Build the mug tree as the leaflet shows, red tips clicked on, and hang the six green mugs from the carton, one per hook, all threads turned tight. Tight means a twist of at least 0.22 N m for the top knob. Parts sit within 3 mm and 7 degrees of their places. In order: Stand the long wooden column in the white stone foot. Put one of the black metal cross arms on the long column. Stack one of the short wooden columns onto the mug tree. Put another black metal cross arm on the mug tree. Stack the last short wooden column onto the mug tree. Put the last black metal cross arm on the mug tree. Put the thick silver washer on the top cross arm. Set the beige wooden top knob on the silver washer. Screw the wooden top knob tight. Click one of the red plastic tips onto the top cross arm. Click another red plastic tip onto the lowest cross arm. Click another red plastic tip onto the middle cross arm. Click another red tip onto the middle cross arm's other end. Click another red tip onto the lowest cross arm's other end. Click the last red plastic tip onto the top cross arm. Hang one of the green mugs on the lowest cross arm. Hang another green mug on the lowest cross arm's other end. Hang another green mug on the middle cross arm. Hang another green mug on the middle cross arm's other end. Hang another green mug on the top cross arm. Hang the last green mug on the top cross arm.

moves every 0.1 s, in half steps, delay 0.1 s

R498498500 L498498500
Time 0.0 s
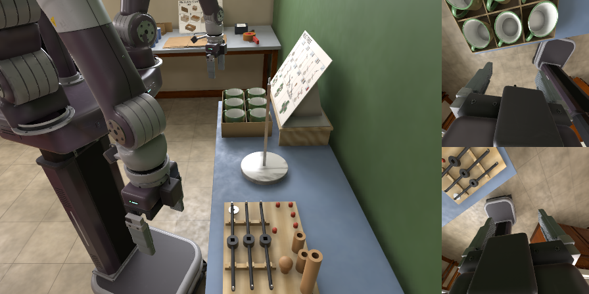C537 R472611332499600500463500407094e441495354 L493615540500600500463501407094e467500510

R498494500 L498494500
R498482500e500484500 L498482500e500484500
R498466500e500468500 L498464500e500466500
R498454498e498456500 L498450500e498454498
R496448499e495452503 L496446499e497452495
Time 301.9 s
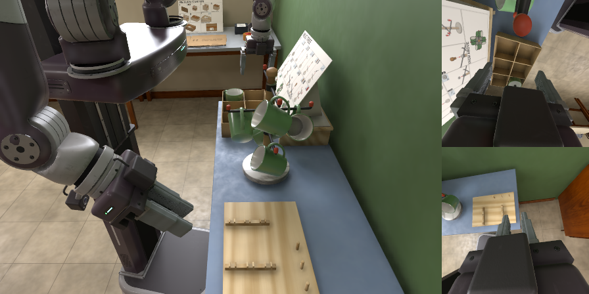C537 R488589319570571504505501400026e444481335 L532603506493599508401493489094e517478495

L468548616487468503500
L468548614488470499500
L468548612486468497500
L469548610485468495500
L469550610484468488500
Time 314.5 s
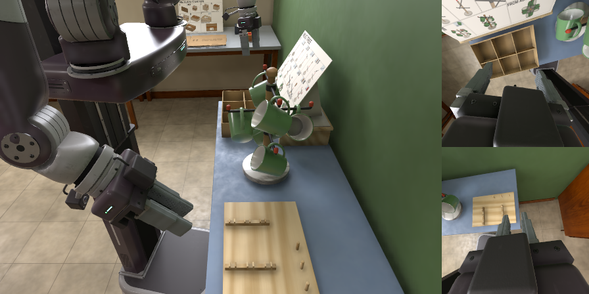C537 R488589319570571504505501400026e444481335 L530590532512599493454499411094e500470519

hold
hold
hold
hold
hold
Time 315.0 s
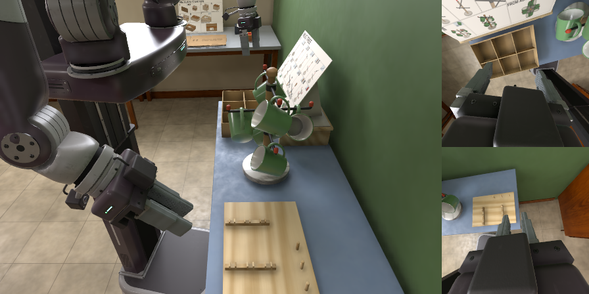C537 R488589319570571504505501400026e444481335 L530590532512599493454499411094e500470519

hold
hold
hold
hold
hold
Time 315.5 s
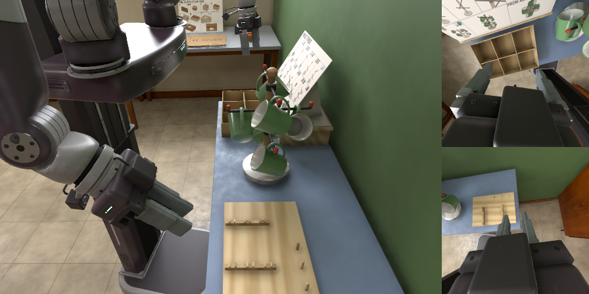C537 R488589319570571504505501400026e444481335 L530590532512599493454499411094e500470519

hold
hold
hold
hold
hold
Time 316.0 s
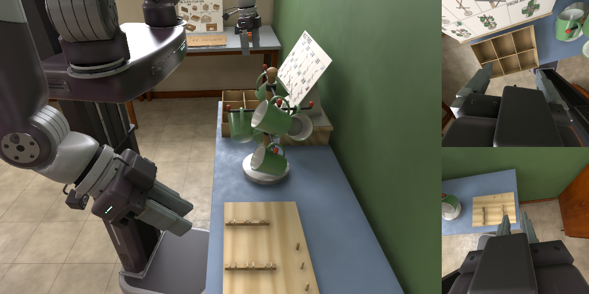C537 R488589319570571504505501400026e444481335 L530590532512599493454499411094e500470519

hold
hold
hold
hold
hold
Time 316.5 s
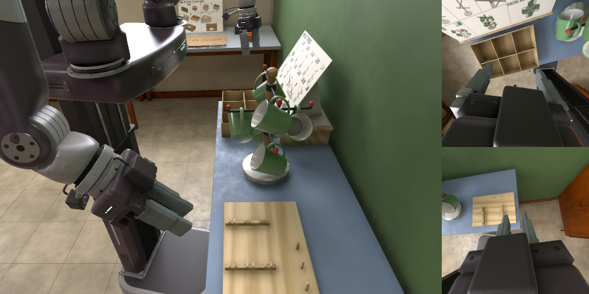C537 R488589319570571504505501400026e444481335 L530590532512599493454499411094e500470519

hold
hold
hold
hold
hold
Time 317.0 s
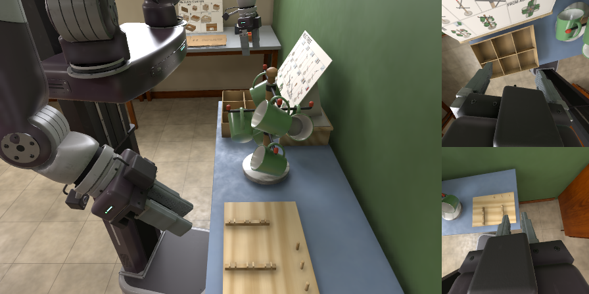C537 R488589319570571504505501400026e444481335 L530590532512599493454499411094e500470519

hold
hold
hold
hold
hold
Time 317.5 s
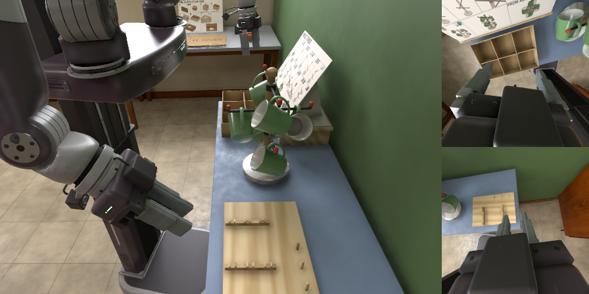C537 R488589319570571504505501400026e444481335 L530590532512599493454499411094e500470519

hold
hold
hold
hold
hold
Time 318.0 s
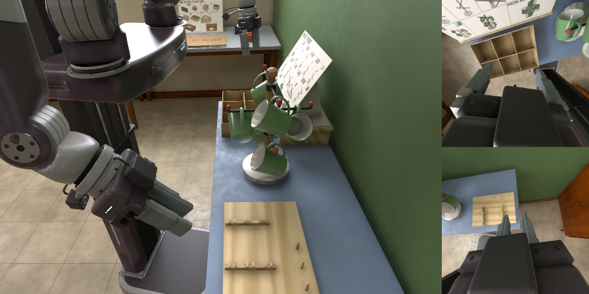C537 R488589319570571504505501400026e444481335 L530590532512599493454499411094e500470519

hold
hold
hold
hold
hold
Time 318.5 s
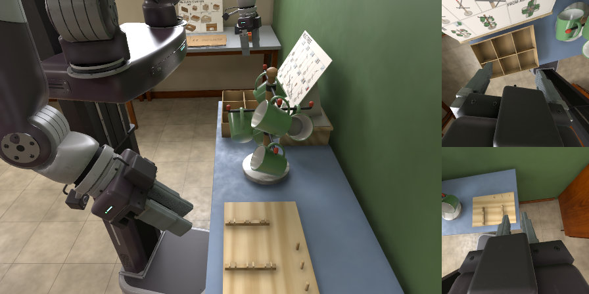C537 R488589319570571504505501400026e444481335 L530590532512599493454499411094e500470519

hold
hold
hold
hold
hold
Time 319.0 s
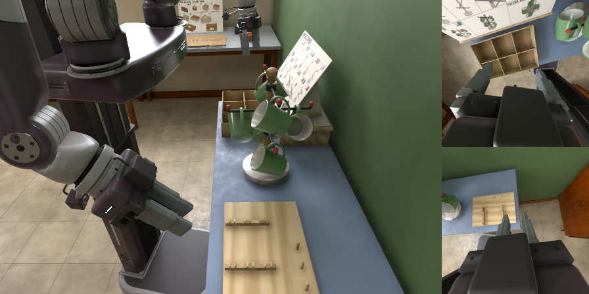C537 R488589319570571504505501400026e444481335 L530590532512599493454499411094e500470519

hold
hold
hold
hold
hold
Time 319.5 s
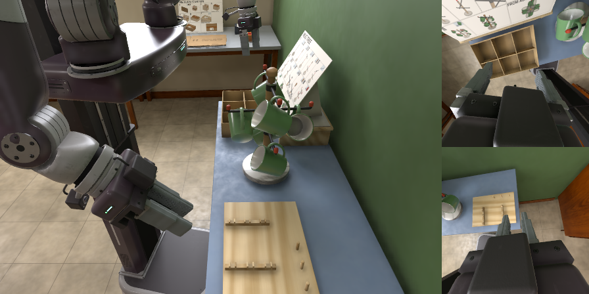C537 R488589319570571504505501400026e444481335 L530590532512599493454499411094e500470519

hold
hold
hold
hold
hold
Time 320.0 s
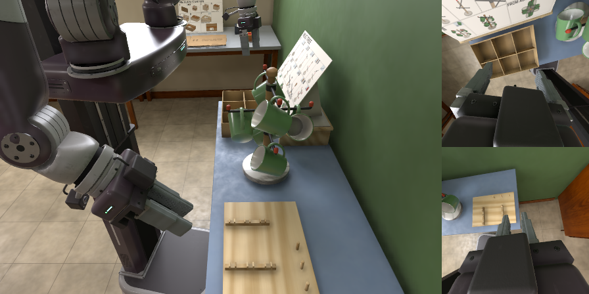C537 R488589319570571504505501400026e444481335 L530590532512599493454499411094e500470519

hold
hold
hold
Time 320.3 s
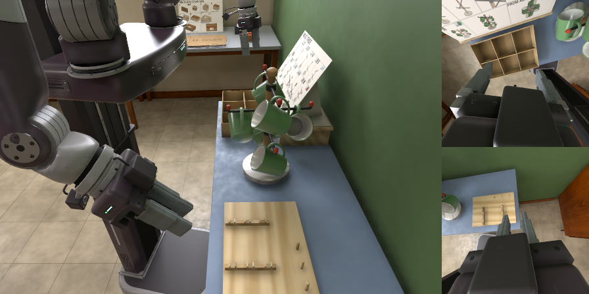C537 R488589319570571504505501400026e444481335 L530590532512599493454499411094e500470519

hold
hold
hold
hold
hold
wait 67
done
